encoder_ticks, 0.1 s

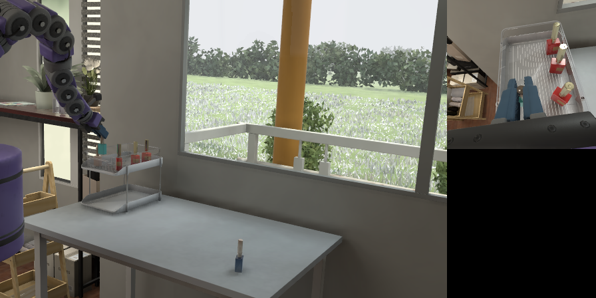R joints 19 15 15 27 21 -11 143, 614 -353 291, 61 -48 -63, -62 -79 0, 12. Torso joints 184. Base. Camera -1369 -445 617, 96 -19 -18, -18 -98 5
2260,2215,2222,2361,2289,1925,3677,12,184,0,0,2048

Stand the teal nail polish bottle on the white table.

2300,2193,2166,2366,2397,1941,3670,0,182,0,0,2048
